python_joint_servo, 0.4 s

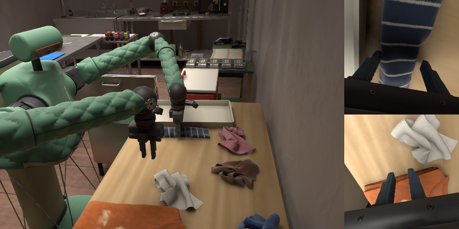R joints -35 116 44 121 111 -84 -33, 619 -376 182, 0 0 -100, 98 -18 0, 24. L joints 109 33 -112 113 -80 73 75, 690 53 28, 0 0 -100, -1 -100 0, 74. Torso joints 507. Base. Camera 799 -1164 746, -10 88 -46, 99 9 -4
right.servo_j([-0.619, 2.031, 0.775, 2.115, 1.934, -1.459, -0.570])
right.gripper.move(0.024)
left.servo_j([1.901, 0.582, -1.956, 1.969, -1.396, 1.278, 1.304])
left.gripper.move(0.074)
torso.move(0.507)
base.move(0.000, 0.000, 0.000)

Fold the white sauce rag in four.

left.servo_j([1.948, 0.569, -1.897, 1.948, -1.322, 1.346, 1.193])
left.gripper.move(0.057)
